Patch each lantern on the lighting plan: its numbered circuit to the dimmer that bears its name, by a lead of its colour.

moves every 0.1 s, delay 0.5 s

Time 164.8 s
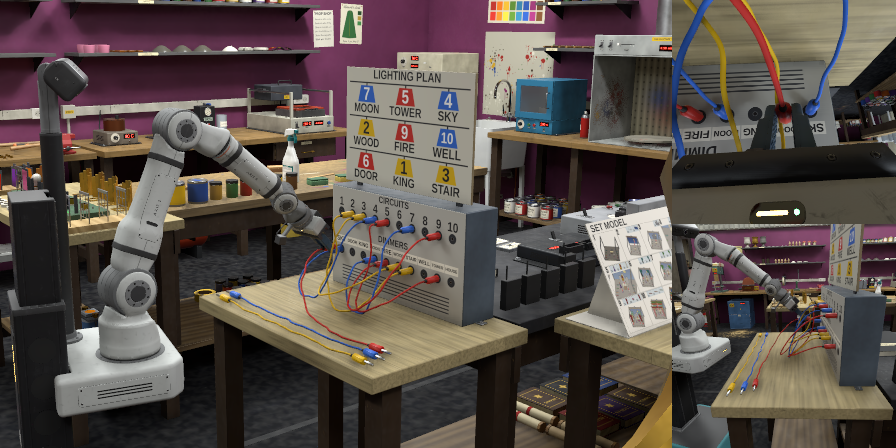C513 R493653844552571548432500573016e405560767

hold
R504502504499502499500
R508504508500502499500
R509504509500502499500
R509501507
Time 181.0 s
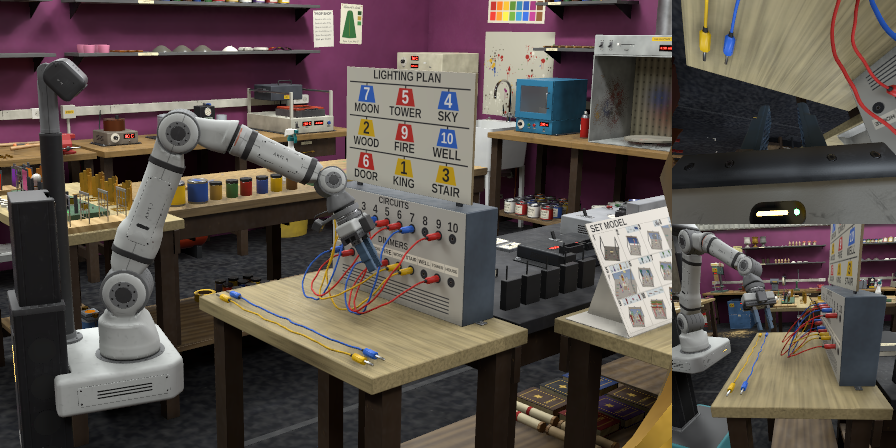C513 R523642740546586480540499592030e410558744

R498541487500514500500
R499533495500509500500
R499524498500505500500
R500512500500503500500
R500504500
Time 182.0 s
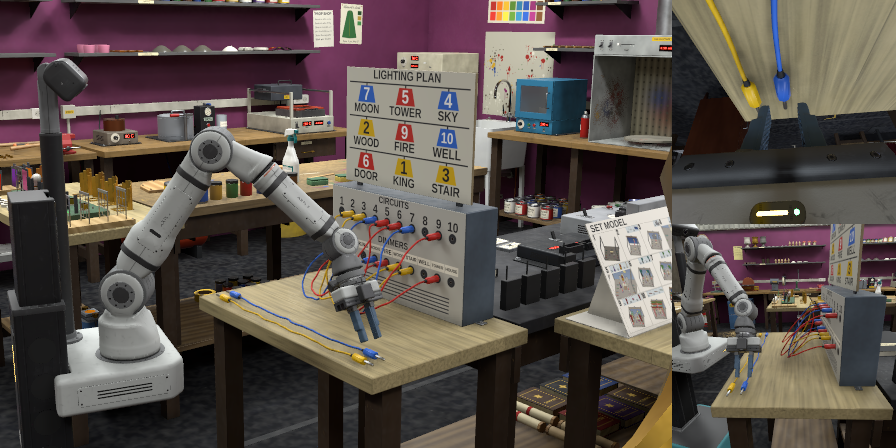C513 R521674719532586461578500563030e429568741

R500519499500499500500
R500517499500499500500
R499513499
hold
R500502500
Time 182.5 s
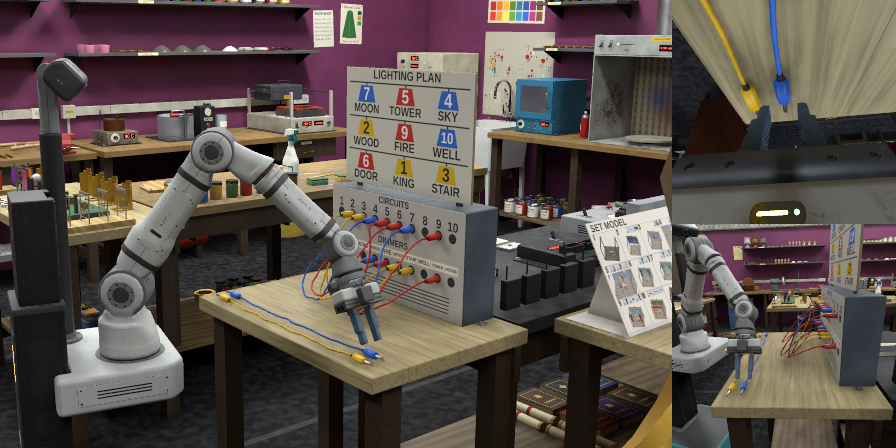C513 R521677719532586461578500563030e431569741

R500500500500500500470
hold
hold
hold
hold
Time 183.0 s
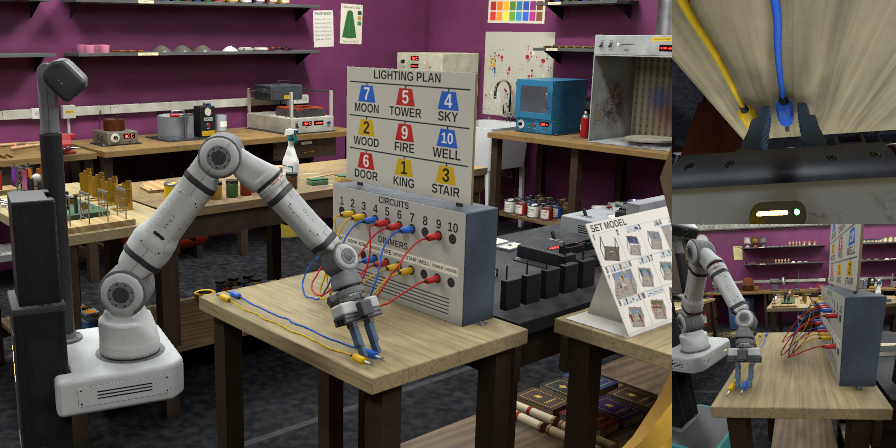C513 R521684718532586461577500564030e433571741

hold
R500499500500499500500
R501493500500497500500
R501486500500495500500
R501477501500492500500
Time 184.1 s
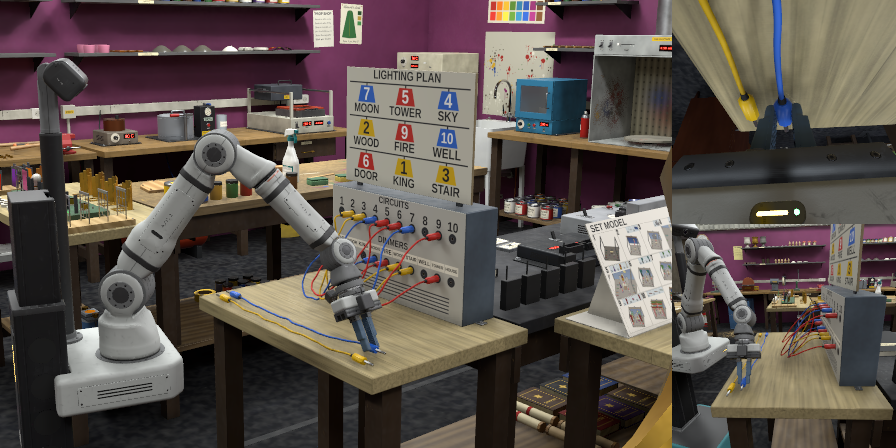C513 R521679718535586464572500569016e430568741

R511470515500480500500
R512469518500479500500
R513469520500479500500
R514469522500479500500
R516469523500480500500
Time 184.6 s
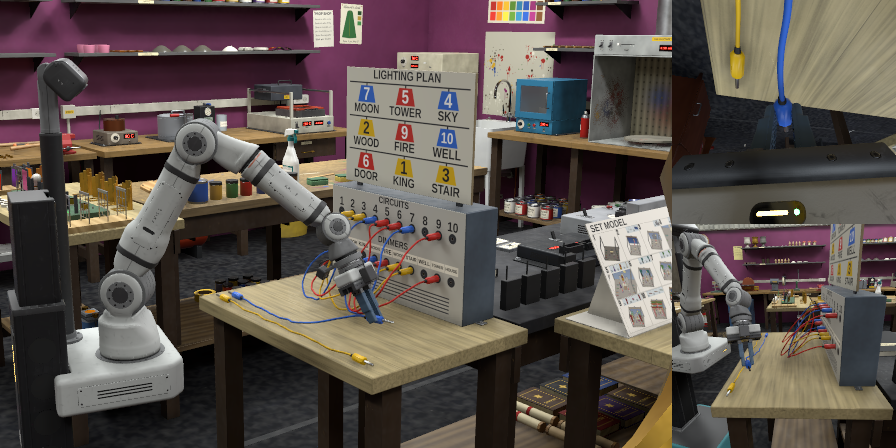C513 R524661724545586478544500590016e418562740

R517469525500480500500
R518469527500480500500
R520470529500479500500
R522471530500479500500
R524475532500480500500
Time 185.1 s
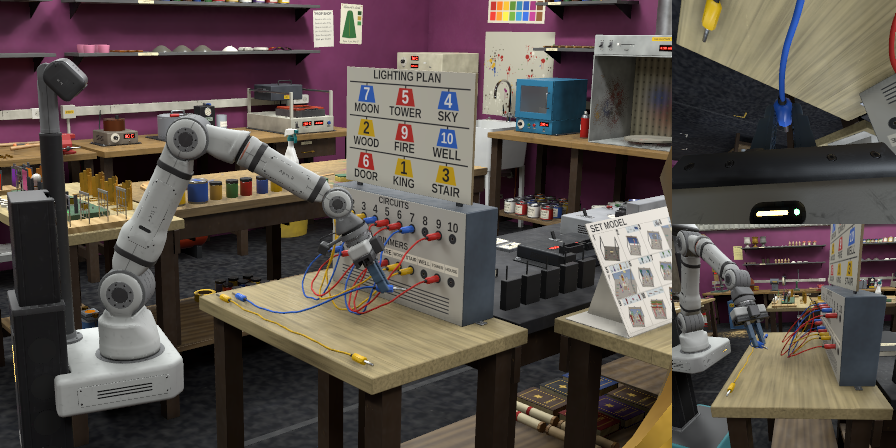C513 R531645734550587495509500600016e416560740

R526480533501480499500
R530489536501480499500
R534497537500481500500
R533504535500483500500
R528508529500486500500
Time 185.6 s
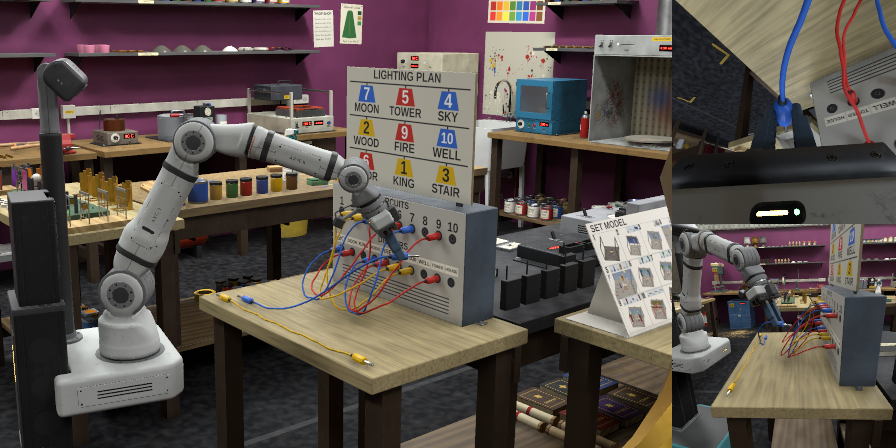C513 R541629748548587513473501596016e423564742

R520509519501490499500
R513508511501493499500
R506505505
R502501501500499500500
hold
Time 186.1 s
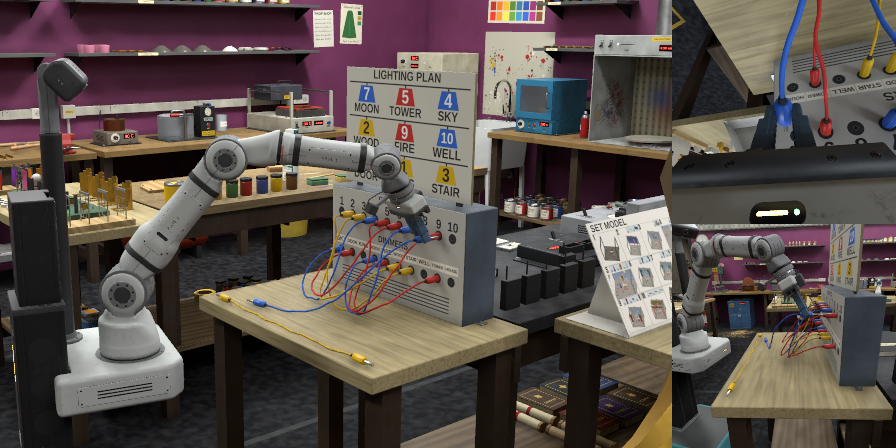C513 R556626767541587528443500582016e441577745

hold
hold
hold
hold
hold
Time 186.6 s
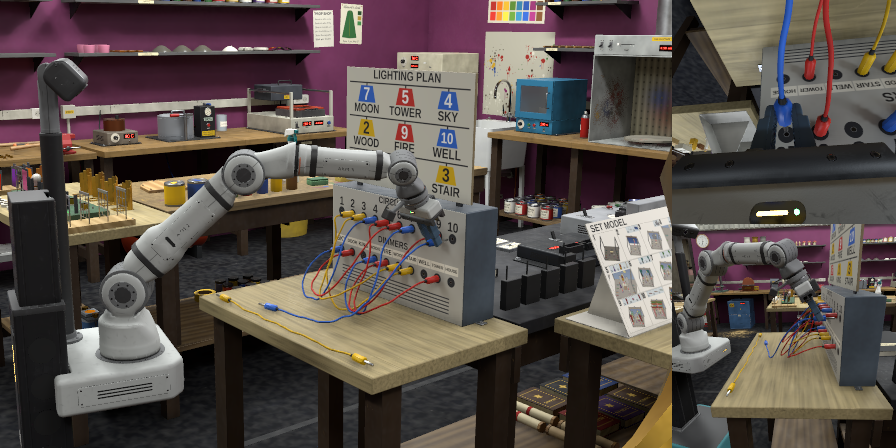C513 R561629771539587532436500577016e446582746

R503500502
R506500504500499500500
R509501506
R509500507
R509500508
R510500508
R512500510
R514500511
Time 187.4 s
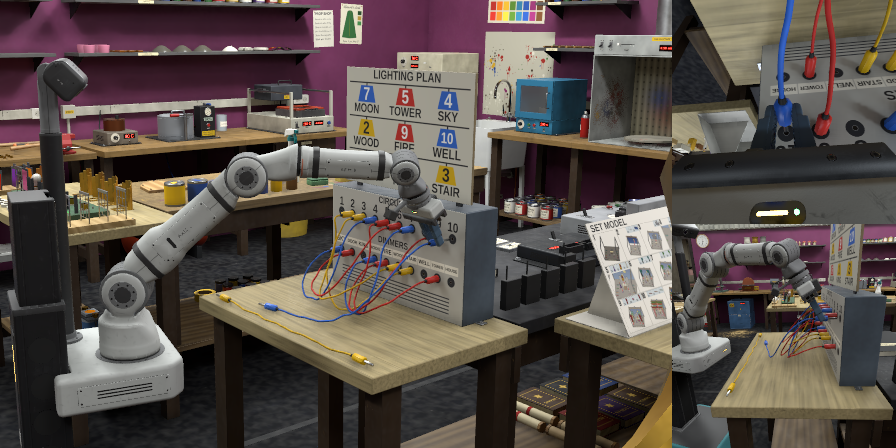C513 R563629773538587532436500577016e448584747

R516500513
R516500513
R513501511
hold
R504500503
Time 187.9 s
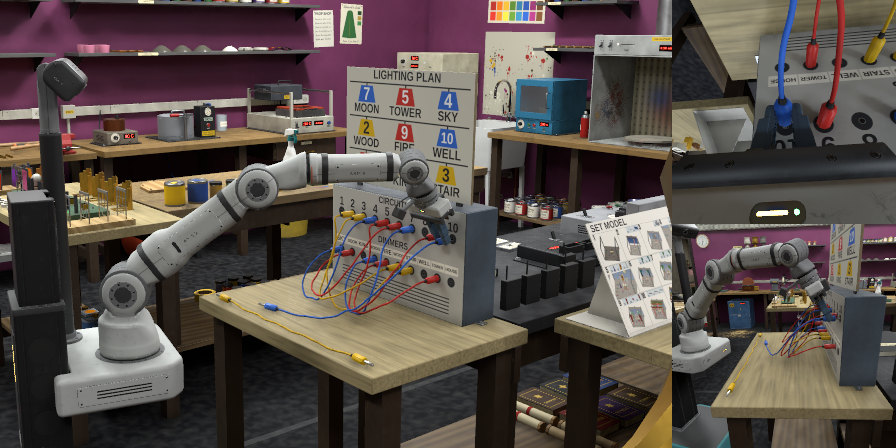C513 R568629777538587532436500577016e455593749

R499500499
R497500498
hold
hold
hold
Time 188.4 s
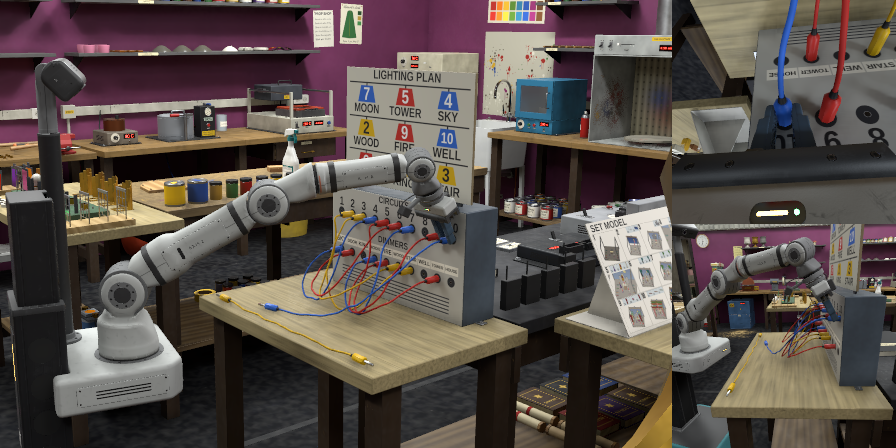C513 R570629778537588531436500577016e459599751

R498500498500500500514
hold
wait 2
R499499500
hold
R498497499
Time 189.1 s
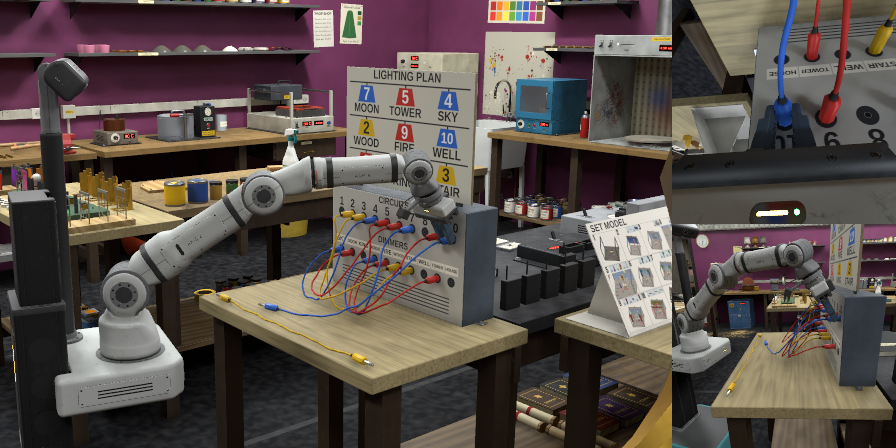C513 R570629778539586532436500577016e456594750

R496491497
R491484494500499500500
R485476492500497500500
R478473493500493500500
R471474497500487500500
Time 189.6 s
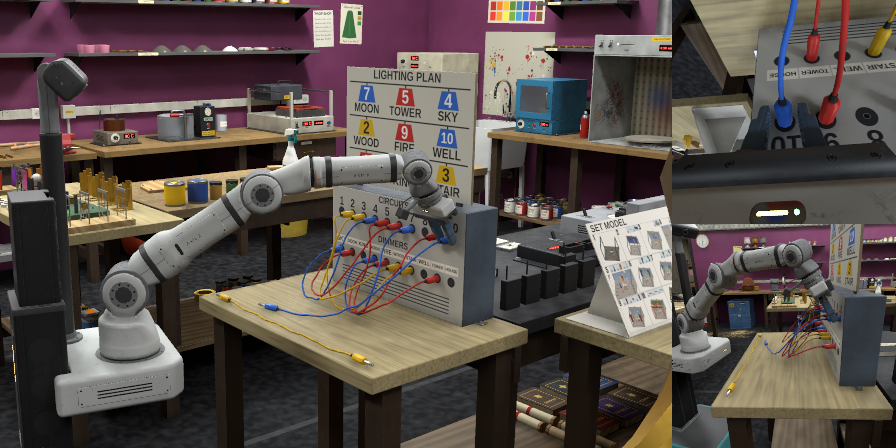C513 R569629778539586532436500577030e456594750

R466482501501482499500
R462489504501481499500
R459498507501481500500
R457504511501480500500
R455510513501480500500
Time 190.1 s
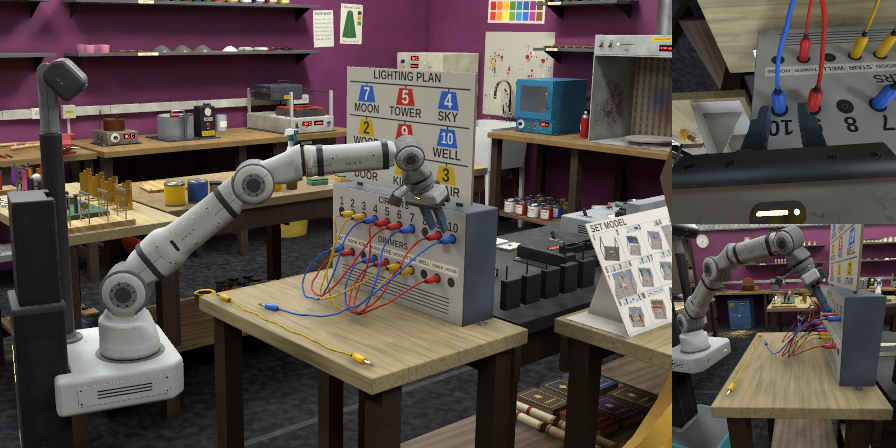C513 R560618775535586536429500570030e449585747

R453513514501481500500
R451515516501481500500
R451517517500480500500
R451518517500480500500
R450519517501480501500
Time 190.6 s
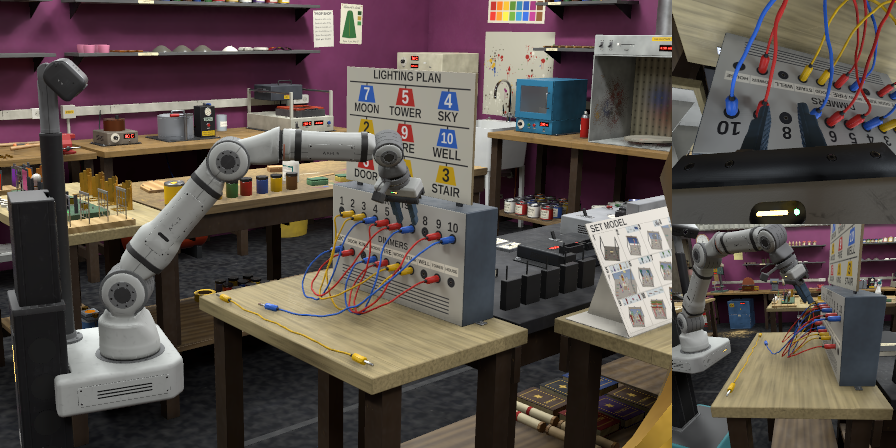C513 R539618779522585547409501541030e434571745

R449520517501481501500
R449521518501481501500
R449521518501480500500
R450522518501480500500
R450523517501481501500
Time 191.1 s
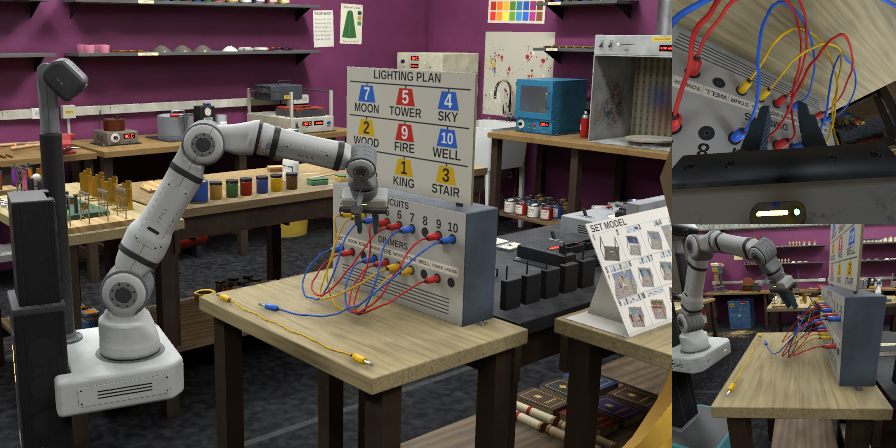C513 R514627787505585553400501508030e420563746

R451523517501481501500
R452523516501480501500
R453524515500480501500
R456526514500481501500
R459528512501481501500
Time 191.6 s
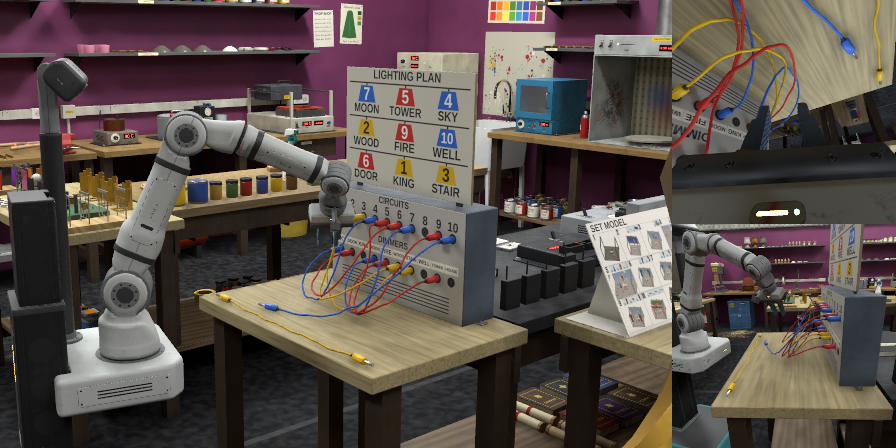C513 R487639796486584553404500474030e410558748

R465532508501481501500
R472538504501481501500
R481541502500483500500
R490540501500487500500
R496532500500491500500
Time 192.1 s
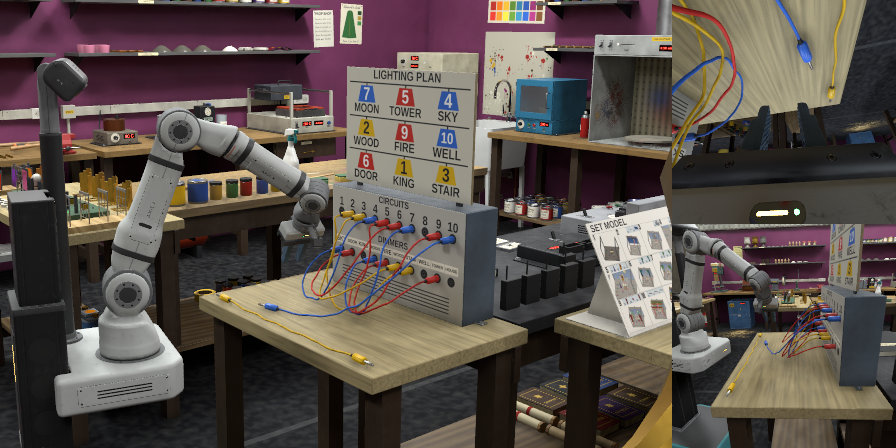C513 R466651802469583547416500445030e407557751

R499524499500495500500
R500514499500497500500
hold
hold
hold
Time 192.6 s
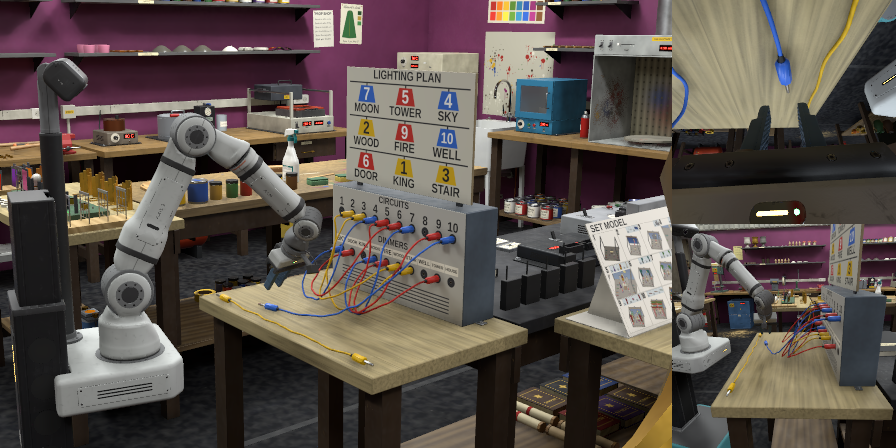C513 R455670804456582537436500424030e414561757

hold
hold
R500504500
R499509500
R499515500500499500500
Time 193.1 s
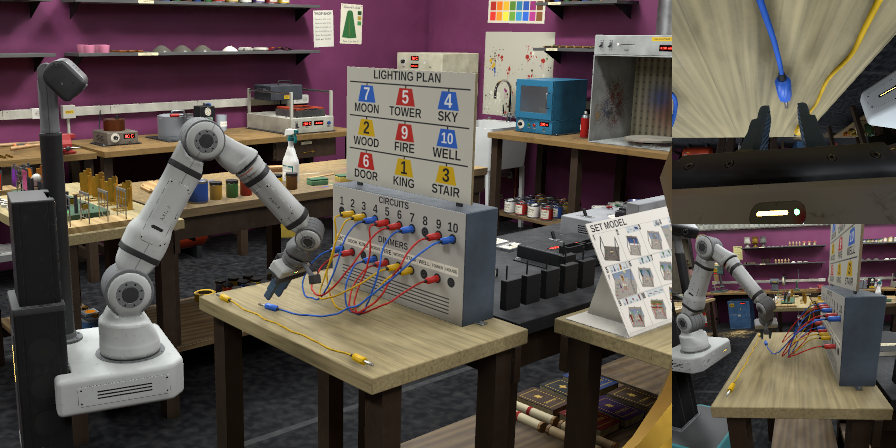C513 R455675804455582535439500421030e419564759

R499518499
R500517499
R500512499
R500506500500499500500
R499502500
hold
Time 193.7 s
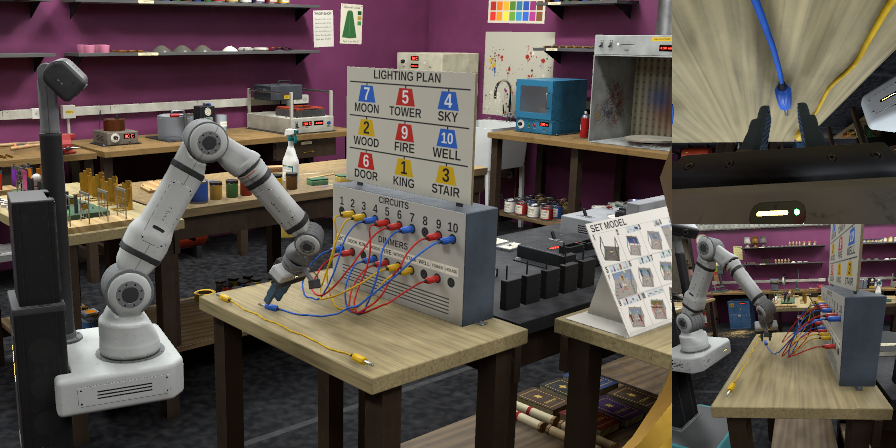C513 R455680804455582535439500421030e422566760

R500500500500500500470
R500500500
hold
hold
R500499500500501500500
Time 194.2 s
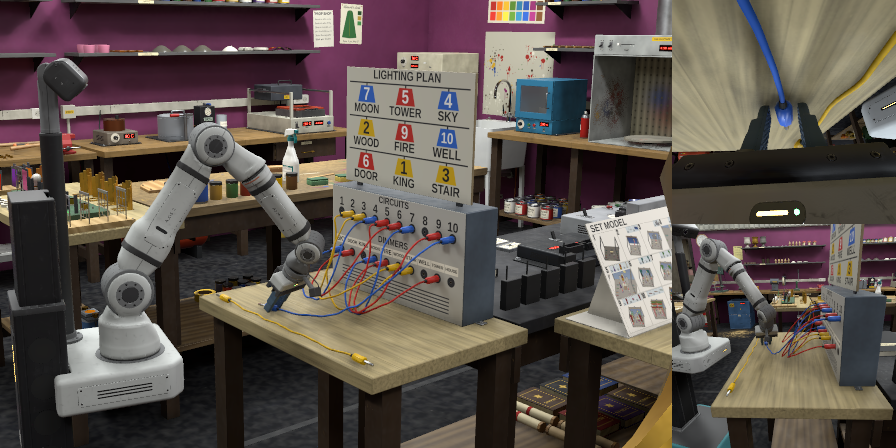C513 R455684804454582534440500420030e424567761

R500493500500503500500
R500486500500505500500
R500476501500508500500
R501469503500511500500
R502462507500515500500
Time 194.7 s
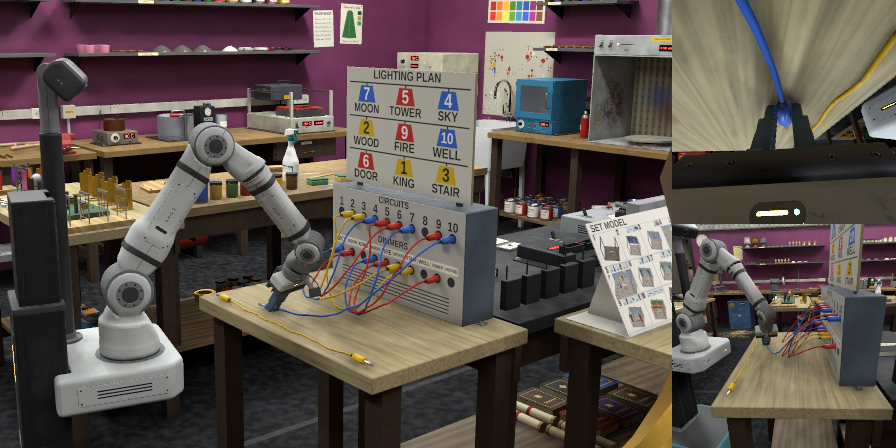C513 R455684804454582534440500420016e424567761

R504458510500518500500
R509457510500519500500
R514459507501519500500
R524462501501520501500
R532464494500520501500
